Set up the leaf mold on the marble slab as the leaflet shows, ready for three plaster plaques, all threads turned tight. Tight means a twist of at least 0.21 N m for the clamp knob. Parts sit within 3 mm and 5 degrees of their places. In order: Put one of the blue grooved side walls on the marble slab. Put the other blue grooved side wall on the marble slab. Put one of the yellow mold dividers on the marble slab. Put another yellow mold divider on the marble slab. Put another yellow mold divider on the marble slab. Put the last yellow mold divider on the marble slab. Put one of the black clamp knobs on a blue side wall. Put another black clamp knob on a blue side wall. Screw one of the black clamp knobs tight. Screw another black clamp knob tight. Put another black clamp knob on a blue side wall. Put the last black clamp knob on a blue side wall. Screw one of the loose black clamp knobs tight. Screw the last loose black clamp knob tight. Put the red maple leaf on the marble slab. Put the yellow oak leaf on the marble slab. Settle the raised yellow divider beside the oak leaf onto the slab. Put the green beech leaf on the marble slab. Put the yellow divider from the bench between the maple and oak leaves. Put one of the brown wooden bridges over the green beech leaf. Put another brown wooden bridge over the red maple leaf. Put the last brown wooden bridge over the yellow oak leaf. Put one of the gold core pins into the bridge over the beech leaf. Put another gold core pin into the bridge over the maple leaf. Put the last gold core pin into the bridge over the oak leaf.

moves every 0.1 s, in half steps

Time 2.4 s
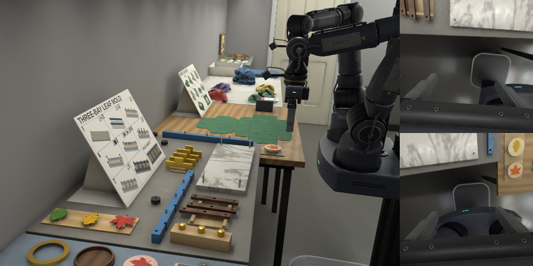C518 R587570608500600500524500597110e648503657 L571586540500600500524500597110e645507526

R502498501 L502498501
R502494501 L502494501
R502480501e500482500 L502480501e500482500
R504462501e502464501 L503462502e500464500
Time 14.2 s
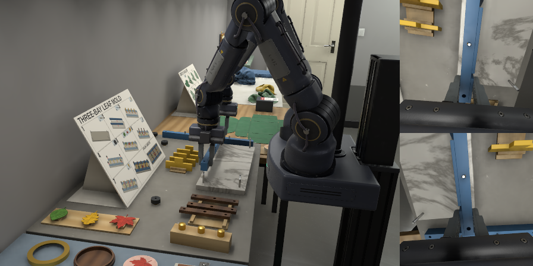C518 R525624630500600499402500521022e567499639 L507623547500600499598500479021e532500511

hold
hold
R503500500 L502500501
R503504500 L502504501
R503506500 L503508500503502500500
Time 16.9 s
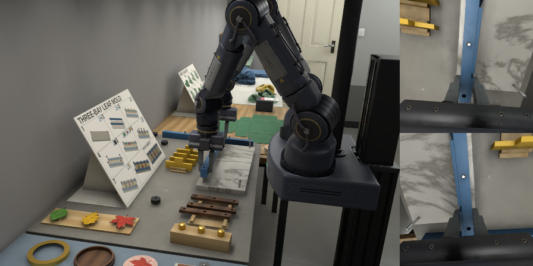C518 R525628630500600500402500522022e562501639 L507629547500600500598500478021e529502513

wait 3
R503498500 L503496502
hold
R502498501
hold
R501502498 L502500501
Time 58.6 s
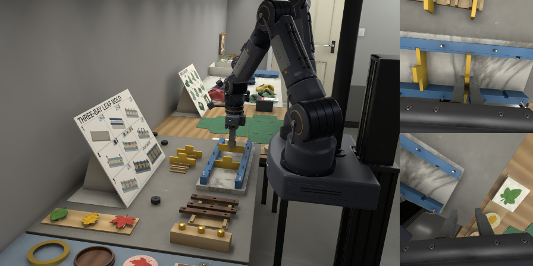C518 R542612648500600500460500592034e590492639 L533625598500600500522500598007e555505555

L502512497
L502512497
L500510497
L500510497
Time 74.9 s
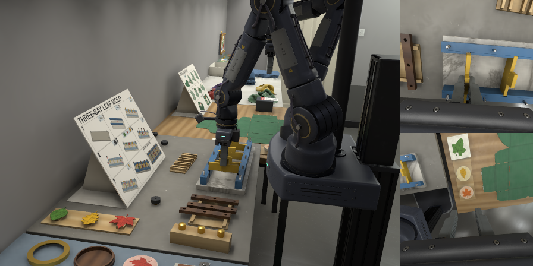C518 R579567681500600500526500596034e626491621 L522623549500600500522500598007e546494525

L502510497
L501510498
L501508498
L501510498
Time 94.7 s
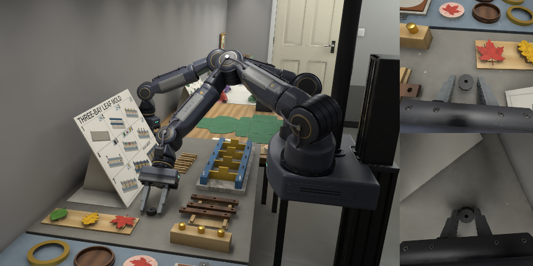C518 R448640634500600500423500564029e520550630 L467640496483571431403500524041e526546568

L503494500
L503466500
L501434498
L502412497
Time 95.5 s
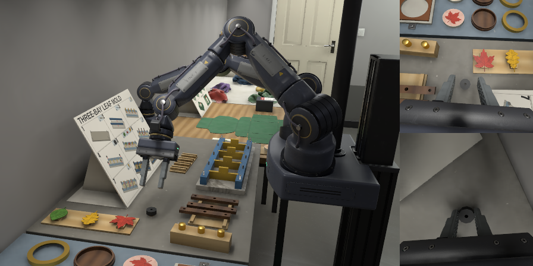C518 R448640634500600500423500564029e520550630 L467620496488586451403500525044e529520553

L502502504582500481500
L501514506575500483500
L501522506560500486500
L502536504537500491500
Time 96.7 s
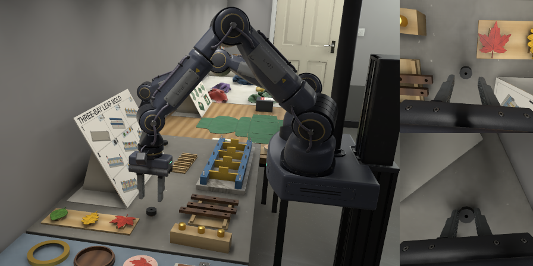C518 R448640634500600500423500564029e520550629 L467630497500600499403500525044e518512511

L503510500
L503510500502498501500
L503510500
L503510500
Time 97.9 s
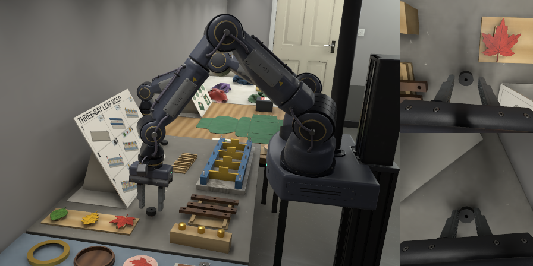C518 R448640634500600500423500564029e520550630 L467637497500600500403500524044e514516511

L503510500
L502510501
L503510500
L503510500
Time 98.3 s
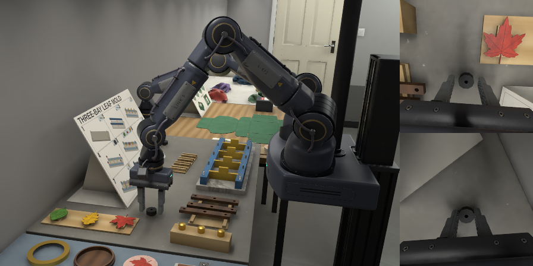C518 R448640634500600500423500564029e520550630 L468640497500600500403500523044e513517511

L503506500
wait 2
L502498501500500500460
L502498501500500500460
L503498500500500500460
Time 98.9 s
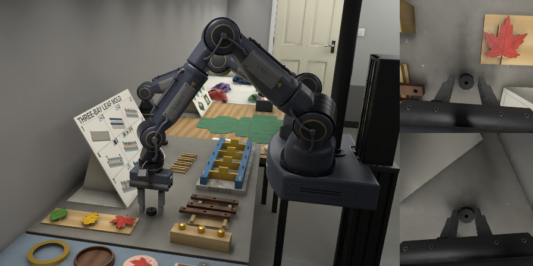C518 R448640634500600500423500564029e520550630 L468640497500600500403500523038e512518511

hold
L501498498500500500469
hold
hold
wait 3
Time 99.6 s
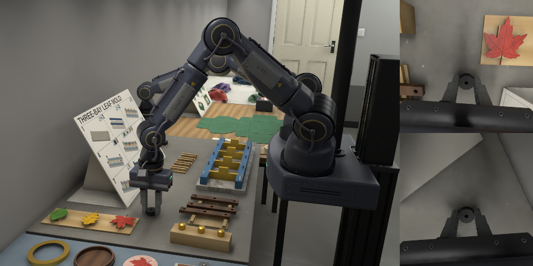C518 R448640634500600500423500564029e520550630 L468640497500600500403500523027e512518510

R503468500 L502466501
R504438501 L503434502
R513414500 L511414512
R528420500500496500500 L524418524
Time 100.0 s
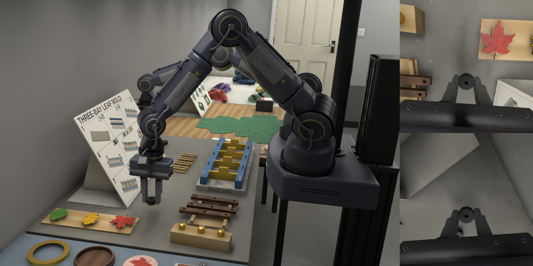C518 R449632634500600500423500564029e523543630 L468632497500600500403500523027e518511511

R557434502500476500500 L544436550
R590452502500454500500 L566458578
R614476504498444499500 L579482596
R623490503498442499500 L586492601500498500500
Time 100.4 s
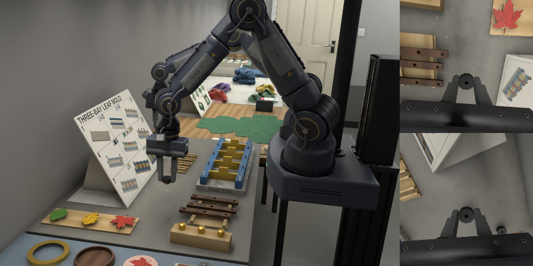C518 R465620634500600500409500542029e534524636 L480620512500600500403500523027e530501518

R627500504498442499500 L584498603
R627498501500442500500 L583500599
R627498501501442498500 L579500593
R626498498501442498500 L573502586
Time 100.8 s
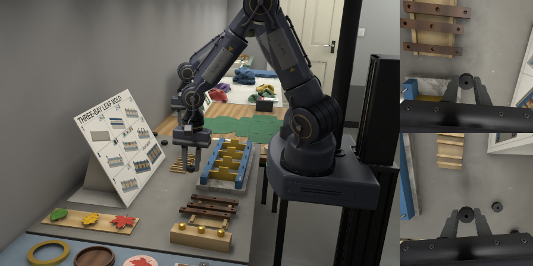C518 R487620634499600500400499507029e550511642 L495620529500600500403500522027e542497528

R627500501500442497500 L556510565
R624500501498444499500 L538516543
R617502501498444499500 L519514521
R602504500500448500500
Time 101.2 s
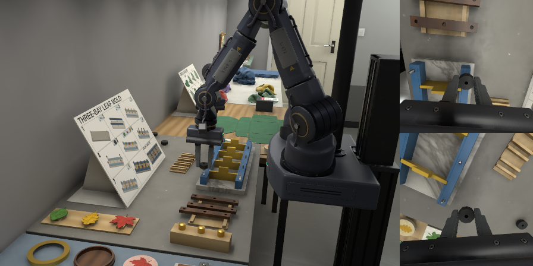C518 R512620635500600500406499467029e566503646 L505623542500600500403500522027e545497534

R575510498501464498500
R551516497501480498500
R524512499
R508504499
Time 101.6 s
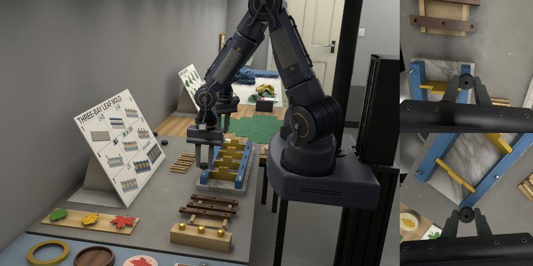C518 R526623634500600500416500446029e571501647 L505623542500600500403500522027e545497534

hold
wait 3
R500500497
hold
hold
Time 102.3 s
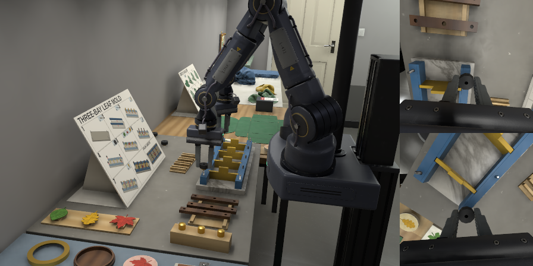C518 R526623634500600500416500447029e571502647 L505623542500600500403500522027e545497534

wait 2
R501502498 L503502500
R501504498 L503504500
R500506500 L503506500
R501506498 L501508498
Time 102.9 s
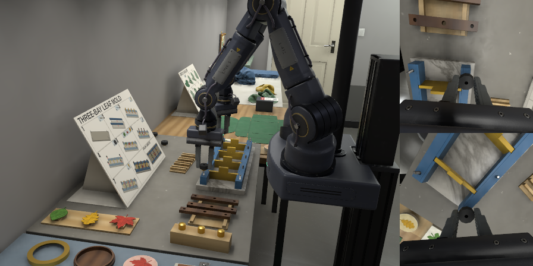C518 R526624634500600500416500446029e570502647 L505624542500600500403500522027e545498535

R503508500 L501508498
R501508498 L501508498
R501508498 L501508498
R501508498 L501510498
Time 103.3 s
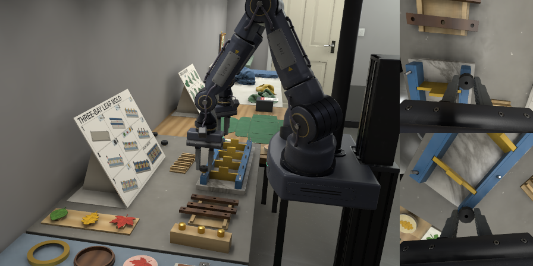C518 R526626634500600500416500446029e568503648 L505626542500600500403500522027e543499535

R503508500 L501508498
R503506500 L501506498
hold
R501498498 L501498498
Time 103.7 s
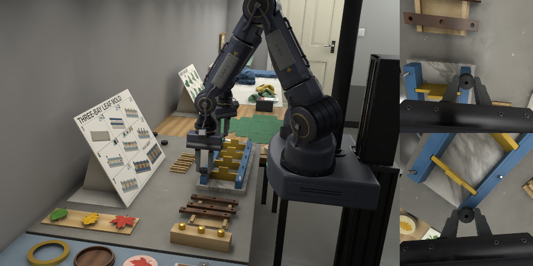C518 R526627635500600500416500447029e567504648 L505627542500600500403500522027e542499536

hold
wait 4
R502498497500546500500 L501498498500546500500
R502498497500594500500 L501498498500592500500
R502498497500616500500 L501498498500616500500
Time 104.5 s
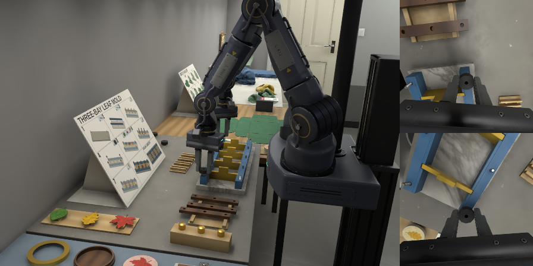C518 R526627635500600500403500475029e567503646 L505627542500600500414500550027e540499532

R502498497500618500500 L501498498500620500500
R502498497500620500500 L501498498500618500500
R502498497500618500500 L501498498500616500500
R502498497500620500500 L501498498500620500500
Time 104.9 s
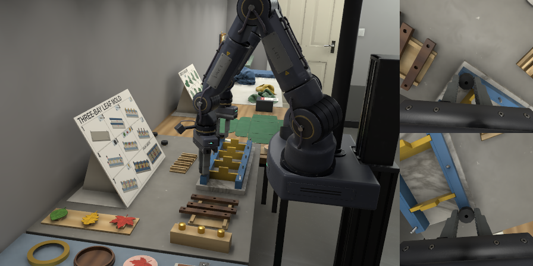C518 R526628635500600500417500555029e564501640 L505627542500600500480500598027e536499524

R502498497500616500500 L501498498500616500500
R502498497500618500500 L503498500500616500500
R502498497500618500500 L503498500500614500500
R502498497500618500500 L503498500500616500500
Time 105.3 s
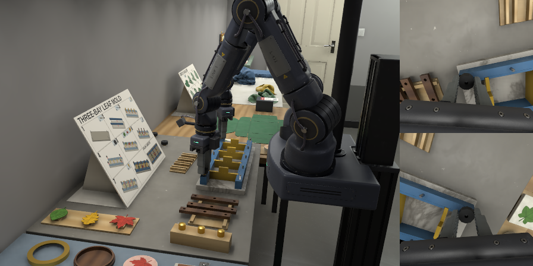C518 R526628635500600500475500597029e562499633 L505627542500600500550500586027e532500516

R502498497500618500500 L503498500500618500500
R502498497500618500500 L503498500500618500500
R502498497500618500500 L503498500500616500500
R502498497500618500500 L503498500500616500500
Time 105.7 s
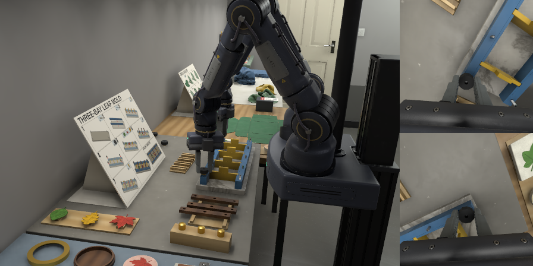C518 R526628635500600500556500583029e559498626 L505627542500600500598500520027e529502507

R502498497500616500500 L503498500500616500500
R502498497500618500500 L503498500500618500500
R502498497500618500500 L503498500500618500500
R502498497500620500500 L503498500500618500500
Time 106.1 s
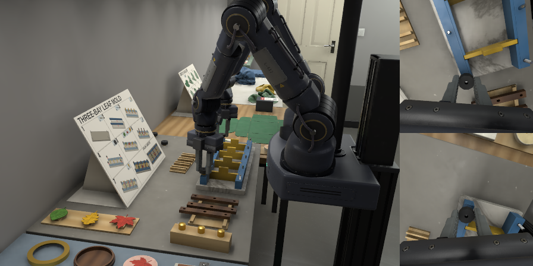C518 R526628635500600500600500505029e556498618 L505627542500600500575500434027e525505500

R502498497500618500500 L503498500500618500500
R502498497500620500500 L503498500500620500500
R502498497500618500500 L503498500500618500500
R502498497500620500500 L503498500500618500500
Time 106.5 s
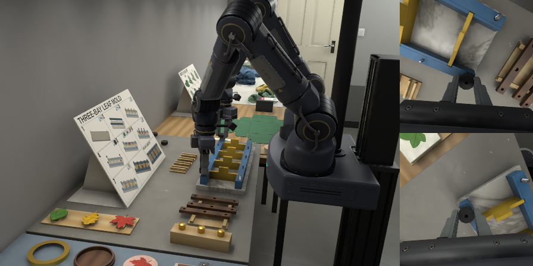C518 R526628635500600500571500429029e552500608 L505627542500600500502500400027e522509494

R502498497500612500510 L503498500500612500510
R502498497500574500507 L503498500500574500509
R502498497500534500500 L503498500500534500500
hold
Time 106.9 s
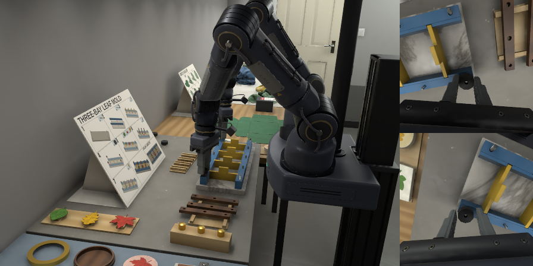C518 R526628634500600500523500403037e549502601 L505627542500600500450500413027e520512490

hold
L501498498500500500500
hold
hold
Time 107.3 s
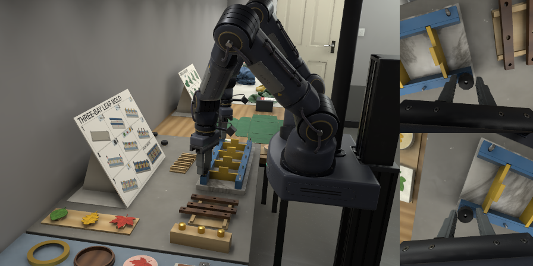C518 R526628634500600500522500402036e549502601 L505627542500600500448500415036e520512490

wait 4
R503500502
hold
hold
R501498498
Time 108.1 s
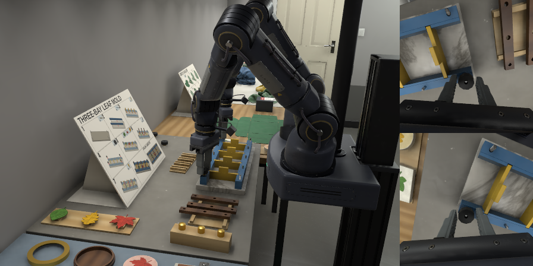C518 R526628635500600500522500402036e549502601 L505627542500600500448500414036e520512490

R501498498500492500500 L503500500500492500500
R503498500500452500500 L502500501500452500500
R502498501500408500500 L502498501500406500500
R503498500498384499500 L502496501500382500500
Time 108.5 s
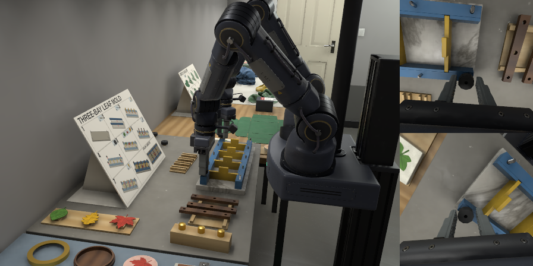C518 R526628635500600500560500420036e550500605 L505627542500600500488500401036e521510492

R502500501500376500500 L503498500500376500500
R503500500500374500500 L503498500500374500500
R501498498500374500500 L503498500500374500500
R501498498500378500500 L502498501500378500500
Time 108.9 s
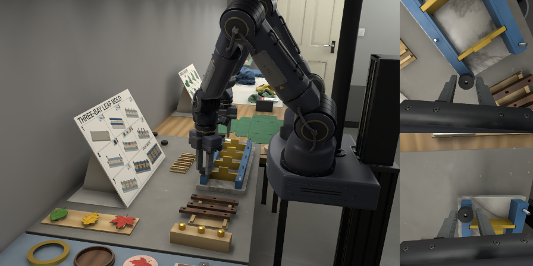C518 R526628634500600500600500497036e554498615 L505627542500600500570500428036e524506498

R500498500499380502500 L501500498500378500500
R502500501498378499500 L501500498500376500500
R503498500498376499500 L503498500500376500500
R503498500500376500500 L503498500500376500500
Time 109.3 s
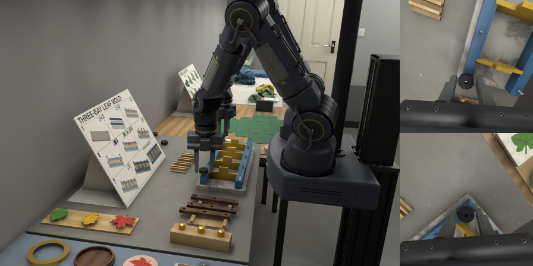C518 R526628635500600500566500575036e558498624 L505627542500600500600500508036e528503505

R503498500500378500500 L503498500500378500500
R501500498500378500500 L501500498500378500500
R501500498500378500500 L500500500500376500500
R503498500500380500500 L500498500500378500500
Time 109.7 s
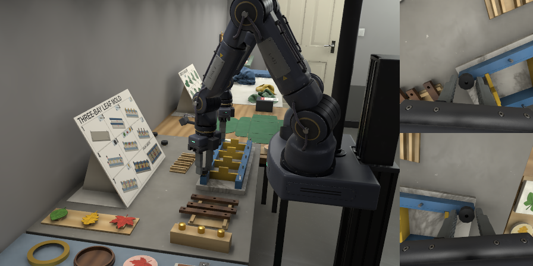C518 R526628635500600500486500599036e561499632 L505627542500600500558500582036e531500513

R503498500500376500500 L503498500500376500500
R501498498500378500500 L503500500500378500500
R501500498500376500500 L503500500500376500500
R501498498500376500500 L501498498500376500500
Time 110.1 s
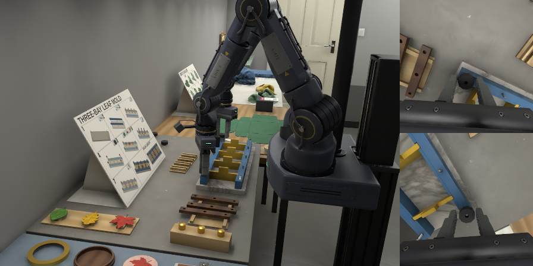C518 R526628635500600500415500552036e564501640 L505627542500600500474500597036e536499522

R503498500500378500500 L501498498500378500500
R503498500500378500500 L501500498500378500500
R501500498500376500500 L501500498500376500500
R501500498500374500500 L501500498500374500500
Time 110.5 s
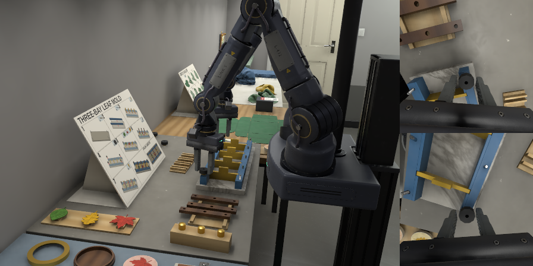C518 R526628635500600500405500468036e567503646 L505627542500600500409500541036e540499532

R501498498500384500464 L503498500500384500464
R501498498500424500500 L503498500500424500500
R501498498500464500500 L502498497500464500500
hold
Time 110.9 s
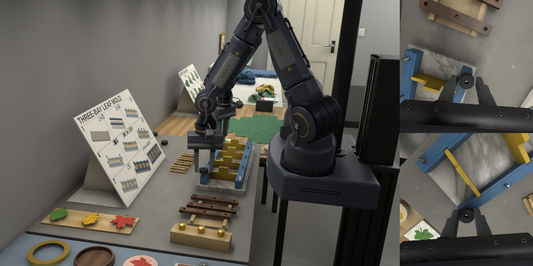C518 R526628635500600500430500429028e568505650 L505627542500600500400500496032e543500538

R503498500500498500500
hold
hold
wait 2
R503498500500550500500 L503500500500548500500
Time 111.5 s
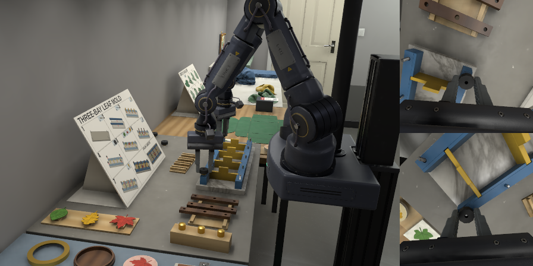C518 R526628635500600500430500428028e568505650 L505627542500600500400500496028e543500538

R503498500500598500500 L503500500500598500500
R503498500500624500500 L503500500501622498500
R503498500500624500500 L503500500501624498500
R503498500500624500500e485488465 L503500500501622498500
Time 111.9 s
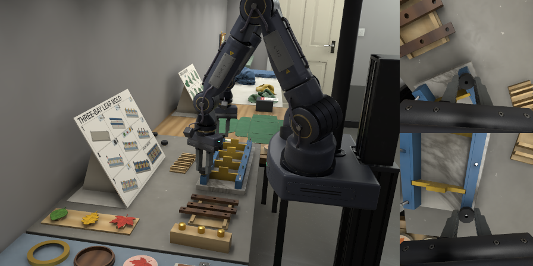C518 R526628635500600500400500506028e566503645 L505627542500600500433500574028e539499530

R503498500500624500500 L503500500500624500500
R503498500500626500500 L503500500500624500500
R503498500500624500500 L503500500501622498500
R503498500500624500500 L503500500501622498500
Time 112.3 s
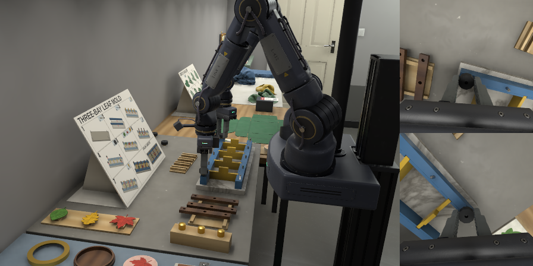C518 R526628635500600500434500575028e563500638 L505627542500600500503500600028e535499521

R504498498500622500500 L503500500500622500500
R504498498501622498500 L503500500500624500500
R504498498501624498500 L503500500500624500500
R504498498500624500500 L503500500500624500500
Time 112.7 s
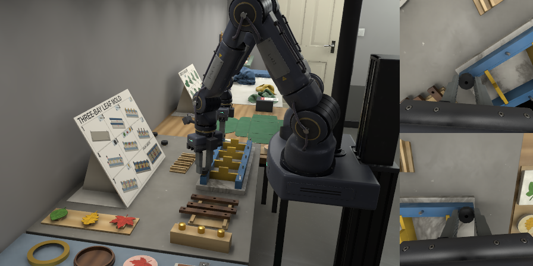C518 R526628635500600500525500597028e561499631 L505627542500600500585500552028e531500512

R504500498500626500500 L503500500501624498500
R504500498500624500500 L503500500500622500500
R504500498500626500500 L503500500500624500500
R504500498500622500500 L503500500500622500500
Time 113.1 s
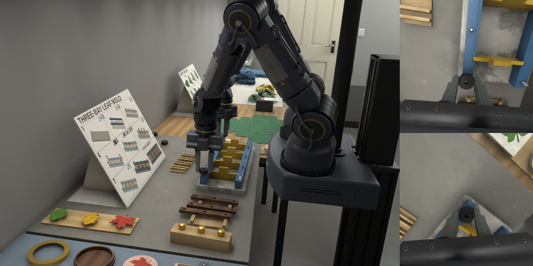C518 R526628635500600500591500543028e557498623 L505627542500600500595500469028e527503504

R504498498498622499500 L503500500500624500500
R504498498498624499500 L503500500500626500500
R504500498500624500500 L503500500500624500500
R504500498501626498500 L503500500500624500500
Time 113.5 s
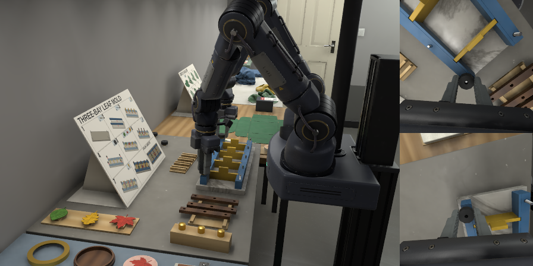C518 R526628635500600500591500458028e554499614 L505627542500600500537500407028e523507497

R504500498500624500500 L503500500500624500500
R504500498500624500500 L503500500500626500500
R504498498500616500510 L503500500500618500510
R504498498500580500508 L503500500500580500508
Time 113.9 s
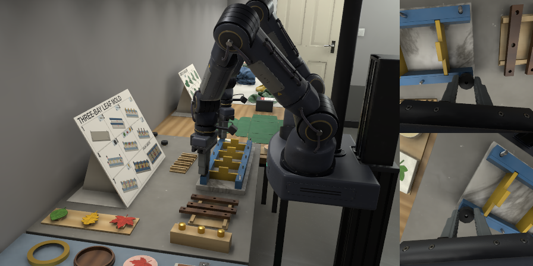C518 R526628635500600500537500407028e550501604 L505627542500600500463500407028e520511490

R504498498500536500500 L503500500500536500500
hold
L500500500500502500500
R500500500 L500498500
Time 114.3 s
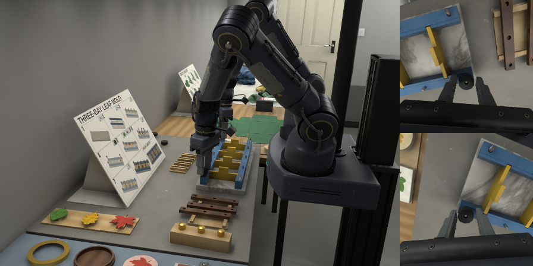C518 R526628634500600500522500402036e549502601 L505628542500600500448500415036e520512489

hold
hold
hold
R503500500500452500500 L502500501500454500500
R503500500500404500500 L502500501500410500500
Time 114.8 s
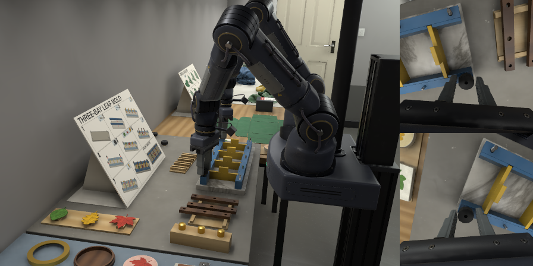C518 R526628634500600500533500406036e549501603 L505627542500600500457500410036e520512490

R502498501500378500500 L502498501500386500500
R502498501500376500500 L503498500500386500500
R502498501500376500500 L501498498500386500500
R503498500500376500500 L501498498500386500500
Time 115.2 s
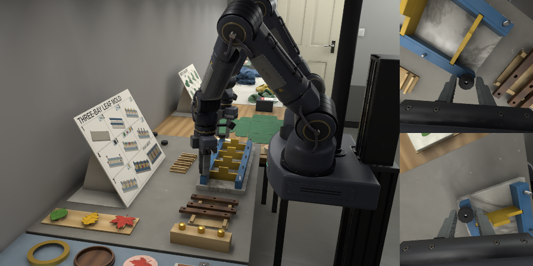C518 R526628635500600500594500465036e553499613 L505627542500600500536500407036e523508496

R501498498500378500500 L503498500500386500500
R501500498500378500500 L503500500498386499500
R502500501500376500500 L502500501500384500500
R502498501500376500500 L500500500500384500500
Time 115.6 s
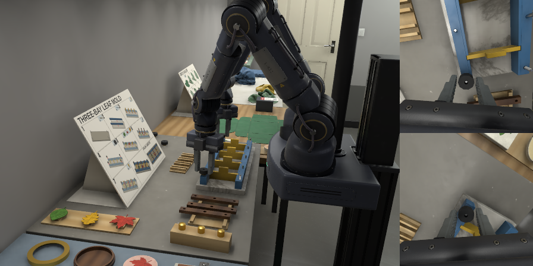C518 R526628635500600500587500549036e557498622 L505628542500600500592500462036e526504502

R503498500500376500500 L503498500500386500500
R501498498500378500500 L501498498500386500500
R501500498500376500500 L501498498500386500500
R501498498500376500500 L501498498500384500500
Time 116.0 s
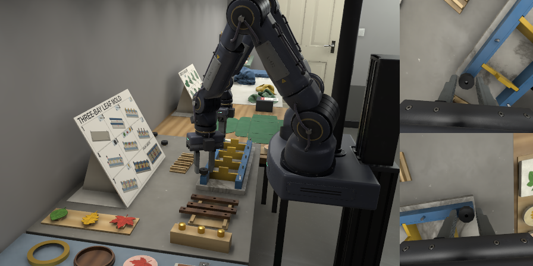C518 R526628635500600500529500596036e560499631 L505627542500600500595500531036e529501509

R503500500500376500500 L503498500500384500500
R503498500500374500500 L503500500500384500500
R503498500500376500500 L503500500500386500500
R501498498500376500500 L501500498500386500500
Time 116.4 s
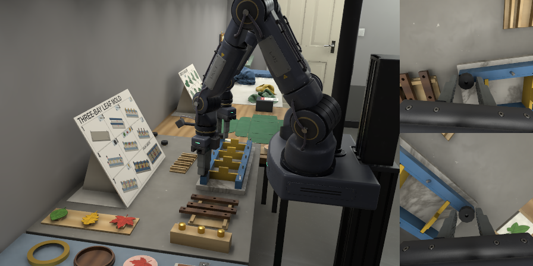C518 R526628635500600500435500576036e564500639 L505627542500600500533500594036e533500517

R501500498500376500500 L501498498500386500500
R501500498500374500500 L501498498500384500500
R501498498500374500500 L503498500500384500500
R503498500500378500500 L503500500500386500500
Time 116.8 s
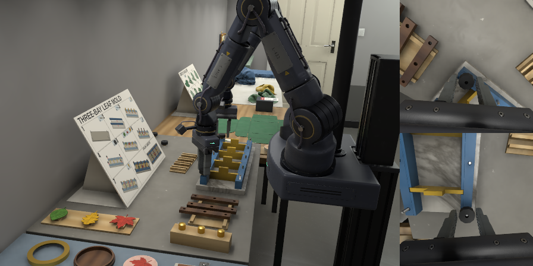C518 R526628635500600500400500498036e566503645 L505627542500600500453500588036e537499526

R503498500500378500500 L501500498500388500500
R501500498500386500464 L501500498500388500500
R501500498500422500500 L501498498500386500500
R501498498499464502500 L501498498500394500464
